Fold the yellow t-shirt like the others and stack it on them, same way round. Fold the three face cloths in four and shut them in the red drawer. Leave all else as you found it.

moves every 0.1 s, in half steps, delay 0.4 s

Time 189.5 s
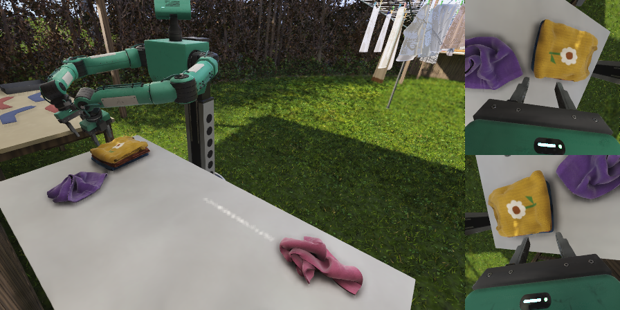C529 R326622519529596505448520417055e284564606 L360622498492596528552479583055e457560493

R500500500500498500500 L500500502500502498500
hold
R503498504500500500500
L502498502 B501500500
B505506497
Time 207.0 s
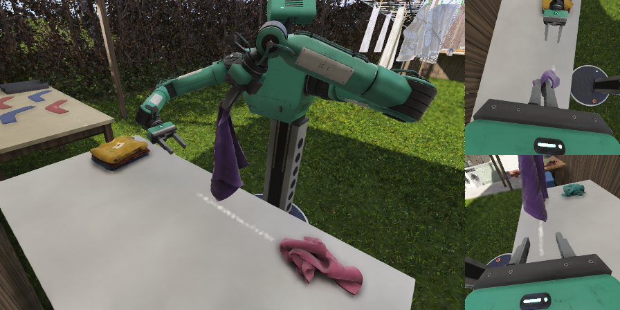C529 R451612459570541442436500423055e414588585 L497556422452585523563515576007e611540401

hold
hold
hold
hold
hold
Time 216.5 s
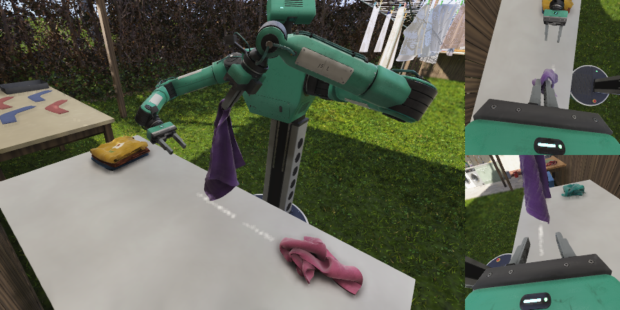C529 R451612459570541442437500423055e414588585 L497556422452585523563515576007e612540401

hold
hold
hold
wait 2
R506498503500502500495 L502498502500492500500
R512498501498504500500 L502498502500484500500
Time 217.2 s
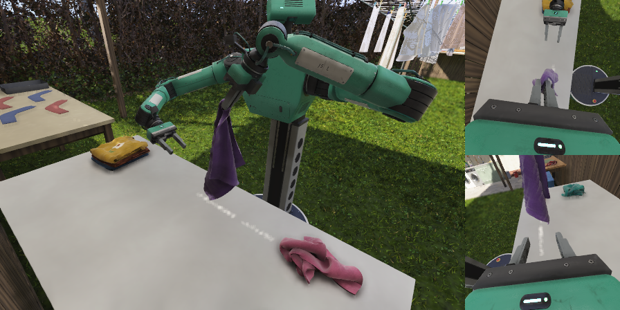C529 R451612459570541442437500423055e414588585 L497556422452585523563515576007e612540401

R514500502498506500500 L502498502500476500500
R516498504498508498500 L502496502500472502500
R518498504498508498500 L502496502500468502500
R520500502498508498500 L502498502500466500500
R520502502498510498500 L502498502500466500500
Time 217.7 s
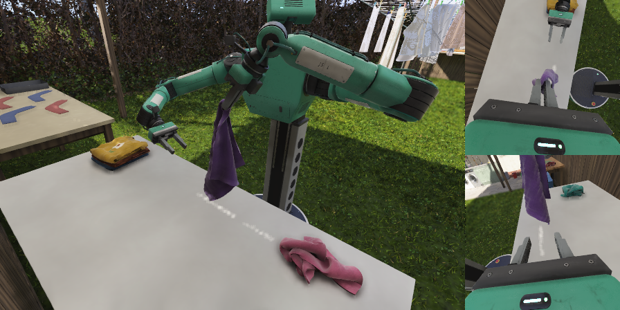C529 R452612459569540440435499424050e414588586 L497557422450585519556515581007e612540402

R518500502498510500500 L502498502500466500500e498480504
R518500504498508500500 L502498502500466500500
R520500504496508498500 L502498502500466500500
R520500502496510498500 L502498500500466500500
R518500502498510500500 L502498500500468500500
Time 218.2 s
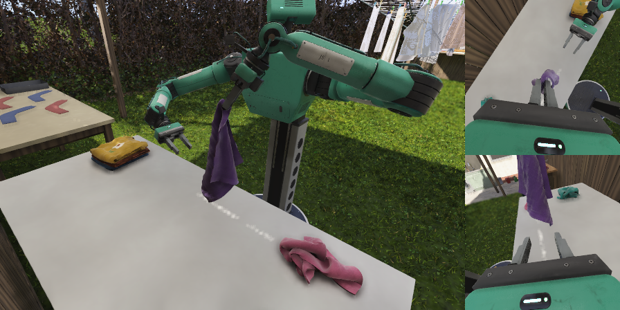C529 R457613460565538434429500430050e414589589 L497556422447584503528515595007e614537402

R518498502498508500500 L502498502500466500500
R518500504498508498500 L502498502500466500500
R518500504498508498500 L502498502500466502500e483478504
R520498502498508498500 L504498502500466500500
R520500502498510500500 L504496502500466500500
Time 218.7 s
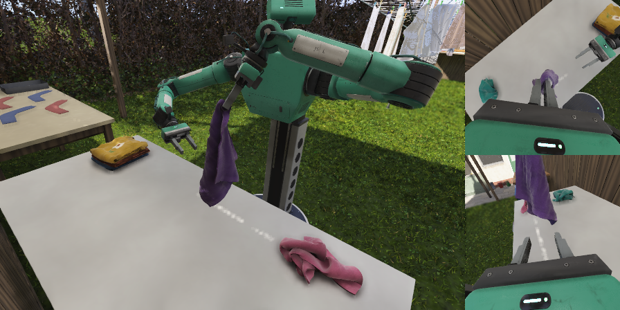C529 R461613460559536428423499436050e415588592 L497556422449585486497515599007e612532403

R520500502498510500500 L502500500500466500500
R518500502498508498500 L502498500500466500500
R518500504496508498500e494486497 L502498502500466500500
R518500504496510500500e493478491 L502498502500466500500
R518498504498510500500 L502498502500468500500
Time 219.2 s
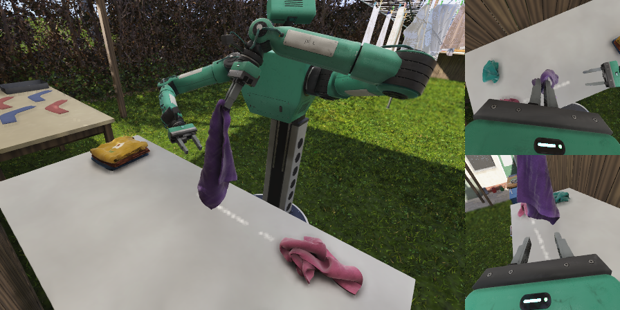C529 R466614461553534422418499443050e414587593 L497556422456585470465515592007e607526404

R518500502498508498500e495486491 L502498502500468500500
R522500503498508498500e501504492 L504498502500466500500
R526500503498508498500e508528499 L502498500500466500500
R522498503498508498500e518550504 L502498500500466500500
R520498502498508500500e521558513 L502498502500466502500
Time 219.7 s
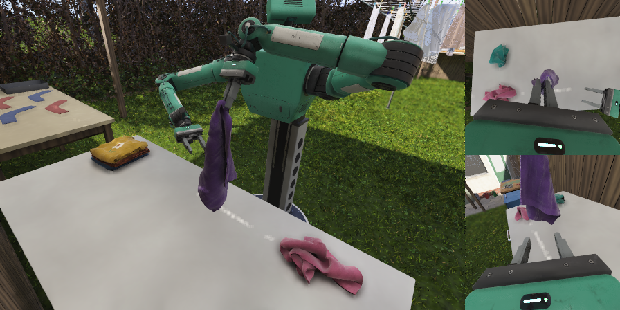C529 R470614461547531417413499451050e412582593 L497556422468585457438515577007e599522406

R518498504498510500500e527560511 L504498502500466502500
R518498502498510498500 L504498502500470500500e473484511
R516500502496508498500 L502498502500474500500e476474515
R512500501498506500500 L502498502500478500500e482472516
R510498503498504500500 L504498502500484500500
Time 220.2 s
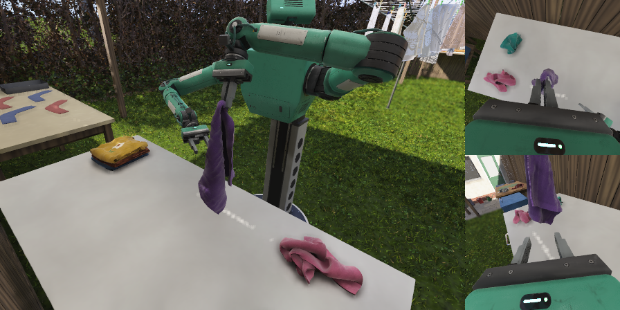C529 R475614462541529413410500457050e416591594 L497557422483585449416514552007e590517408

L504498500500490500500e493490507
hold
hold
hold
hold
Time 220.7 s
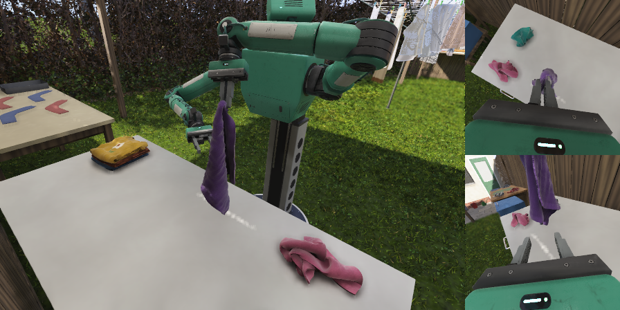C529 R478615462536526410407500463050e422602597 L497557423494585447407515534007e585512412

hold
L504500502
hold
hold
hold
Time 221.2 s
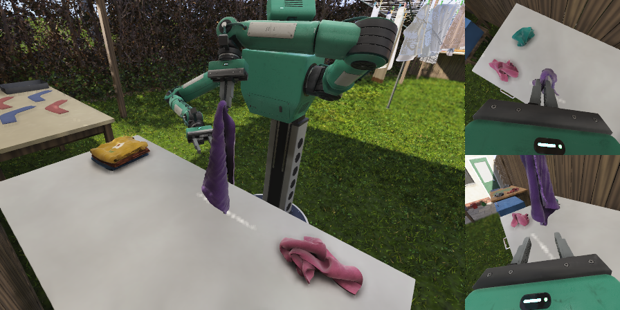C529 R478614462536526410407500463050e422603597 L497556422495585447407515533007e585511412

hold
hold
hold
hold
hold
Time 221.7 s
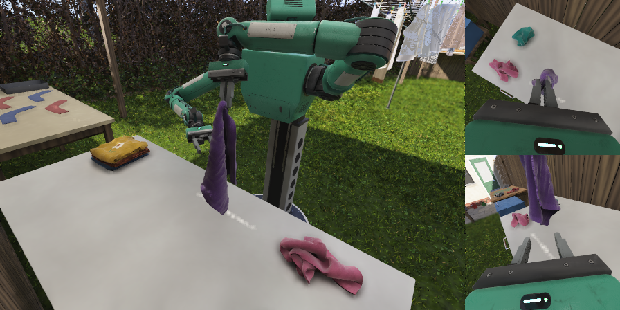C529 R478614462536526410407500463050e422603597 L497557422495585447407515533007e585511412

hold
hold
hold
hold
hold
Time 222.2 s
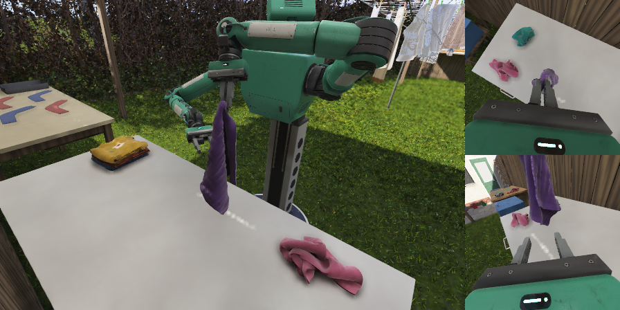C529 R478614462536526410407500463050e422603597 L497557422495585447407515533007e585511412

hold
hold
hold
hold
hold
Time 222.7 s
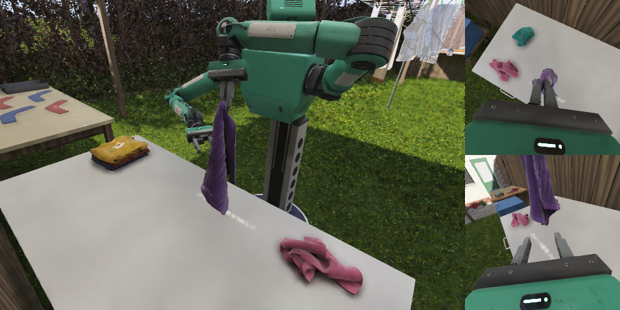C529 R478614462536526410407500463050e422603597 L497557422495585447407515533007e585511412

hold
R506492487502498502486
R508484471504494502500
R511478457504492502500
R512472447506490503500
R515470443506488503500
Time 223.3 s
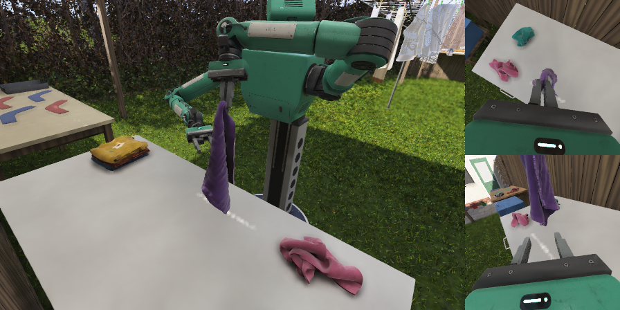C529 R478614462536526410407500463050e422603597 L497557422495585447407515533007e585511412

R513470443506488503500
R515474443506488503500
R519478444506488503500
R525492443504492502500
R529506445
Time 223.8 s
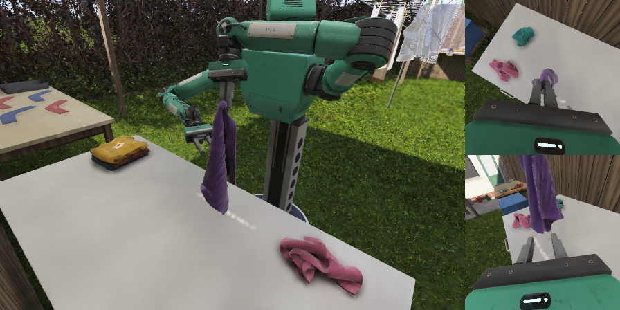C529 R481609450542531415410500455036e417595580 L497557422495585447407515533007e585511412

R525510459
R517508474
R509504489
L502498502
hold
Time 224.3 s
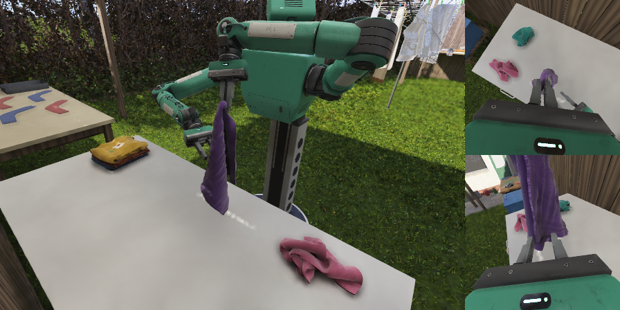C529 R486606433549535420415500448036e416589560 L497557422495585447407515533007e585511412

hold
hold
hold
hold
hold
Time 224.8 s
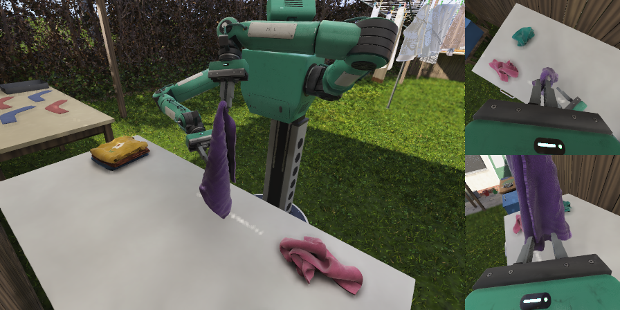C529 R488607430549535420414500448036e418591556 L497557422495585447407515533007e585511412

hold
hold
hold
hold
hold
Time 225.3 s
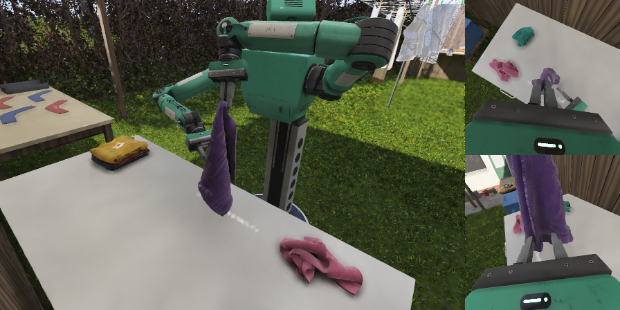C529 R488607430548535420414500448036e418591556 L497557422495585447407515533007e585511412

hold
hold
hold
hold
hold
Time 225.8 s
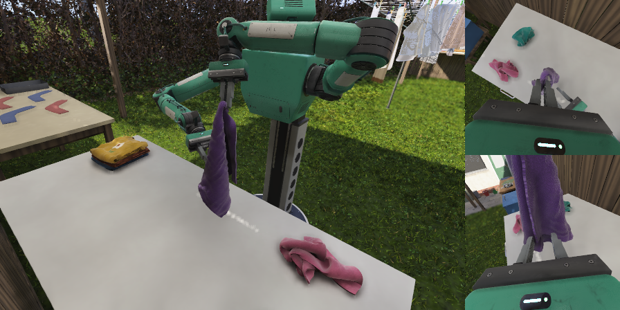C529 R488607430548535420414500448036e418591556 L497557422495585447407515533007e585511412

hold
hold
hold
hold
hold
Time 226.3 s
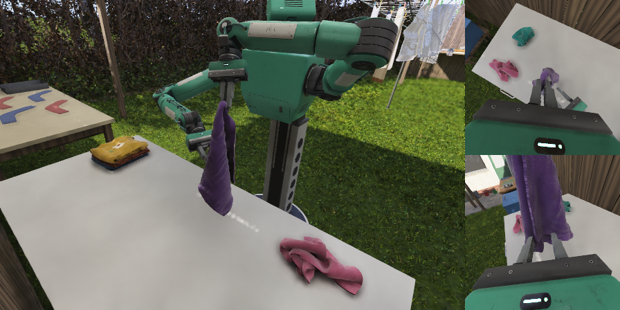C529 R488607430548535420414500448036e418591556 L497557422495585447407515533007e585511412

hold
hold
hold
hold
hold
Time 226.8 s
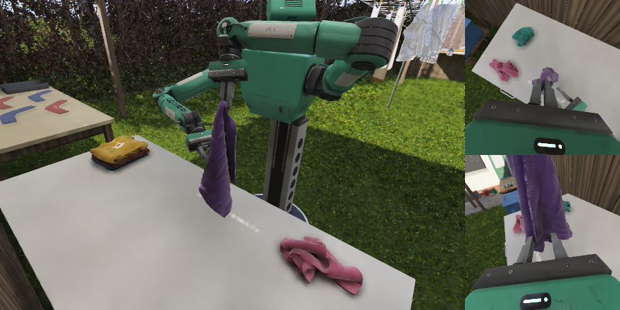C529 R488607430548535420414500448036e418591556 L497557422495585447407515533007e585511412

hold
hold
hold
hold
hold
